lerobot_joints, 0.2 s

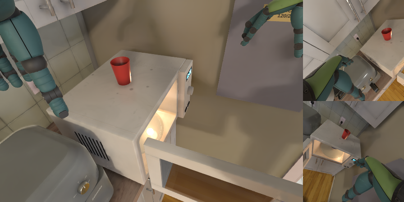R joints 125 22 -74 92 95 -93 53, 462 9 427, 1 0 -100, 92 38 1, 96, tips 15 -12 123, 21 106 124, 4 106 125, -13 107 122, -28 104 102. L joints 0 128 34 77 107 -92 29, 433 493 502, 0 0 -100, -91 -42 0, 96, tips 15 12 123, 21 -106 124, 4 -106 125, -13 -107 122, -28 -104 102. Camera 200 422 630, 71 -26 -65, -41 -91 -8
{"right_j1.pos": 125.5, "right_j2.pos": 21.8, "right_j3.pos": -74.4, "right_j4.pos": 92.0, "right_j5.pos": 94.9, "right_j6.pos": -92.9, "right_j7.pos": 52.6, "right_grip.pos": 100, "right_thumb_x.pos": 14.9, "right_thumb_y.pos": -12.0, "right_thumb_z.pos": 123.1, "right_index_x.pos": 21.1, "right_index_y.pos": 105.6, "right_index_z.pos": 124.2, "right_middle_x.pos": 3.9, "right_middle_y.pos": 106.3, "right_middle_z.pos": 125.3, "right_ring_x.pos": -12.6, "right_ring_y.pos": 106.7, "right_ring_z.pos": 121.6, "right_little_x.pos": -28.1, "right_little_y.pos": 104.4, "right_little_z.pos": 102.2, "left_j1.pos": -0.1, "left_j2.pos": 127.7, "left_j3.pos": 33.5, "left_j4.pos": 76.9, "left_j5.pos": 106.5, "left_j6.pos": -92.5, "left_j7.pos": 28.6, "left_grip.pos": 100, "left_thumb_x.pos": 15.0, "left_thumb_y.pos": 11.9, "left_thumb_z.pos": 123.1, "left_index_x.pos": 21.1, "left_index_y.pos": -105.6, "left_index_z.pos": 124.2, "left_middle_x.pos": 4.0, "left_middle_y.pos": -106.2, "left_middle_z.pos": 125.3, "left_ring_x.pos": -12.6, "left_ring_y.pos": -106.9, "left_ring_z.pos": 121.5, "left_little_x.pos": -28.2, "left_little_y.pos": -104.4, "left_little_z.pos": 102.2}

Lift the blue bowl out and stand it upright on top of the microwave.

{"right_j1.pos": 125.5, "right_j2.pos": 18.2, "right_j3.pos": -77.6, "right_j4.pos": 95.5, "right_j5.pos": 89.7, "right_j6.pos": -91.9, "right_j7.pos": 64.2, "right_grip.pos": 100, "right_thumb_x.pos": 14.9, "right_thumb_y.pos": -12.0, "right_thumb_z.pos": 123.1, "right_index_x.pos": 21.1, "right_index_y.pos": 105.6, "right_index_z.pos": 124.3, "right_middle_x.pos": 3.9, "right_middle_y.pos": 106.3, "right_middle_z.pos": 125.3, "right_ring_x.pos": -12.6, "right_ring_y.pos": 106.7, "right_ring_z.pos": 121.6, "right_little_x.pos": -28.1, "right_little_y.pos": 104.3, "right_little_z.pos": 102.2, "left_j1.pos": -0.1, "left_j2.pos": 127.7, "left_j3.pos": 33.5, "left_j4.pos": 76.9, "left_j5.pos": 106.5, "left_j6.pos": -92.5, "left_j7.pos": 28.6, "left_grip.pos": 100, "left_thumb_x.pos": 15.0, "left_thumb_y.pos": 11.9, "left_thumb_z.pos": 123.1, "left_index_x.pos": 21.1, "left_index_y.pos": -105.6, "left_index_z.pos": 124.3, "left_middle_x.pos": 4.0, "left_middle_y.pos": -106.2, "left_middle_z.pos": 125.3, "left_ring_x.pos": -12.6, "left_ring_y.pos": -106.9, "left_ring_z.pos": 121.5, "left_little_x.pos": -28.2, "left_little_y.pos": -104.4, "left_little_z.pos": 102.2}
